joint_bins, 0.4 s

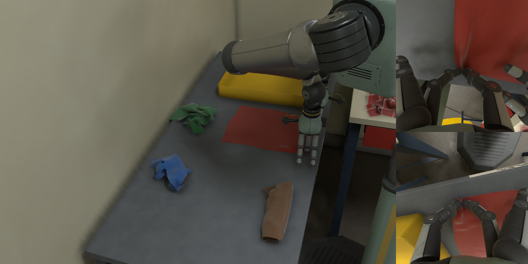R joints 58 50 -109 120 -57 -39 52, 280 -215 19, 0 2 -100, -17 99 1, 0, tips 0 -10 145, 23 101 131, 0 6 147, -23 98 134. L joints 67 -8 -122 101 -67 -28 -46, 234 -52 18, 0 2 -100, 40 -92 -2, 0, tips 0 9 145, 23 -99 132, 0 -7 146, -23 -100 131. Torso joints 871. Base. Camera -214 1048 998, 52 -60 -61, -79 -61 -7

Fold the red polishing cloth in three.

129 128 129 129 126 129 130 0 128 131 126 128 122 132 128 124 125 128 123 132 129 128 129 129 127 129 129 0 128 125 126 128 134 133 128 131 125 128 134 132 128 128 128 128
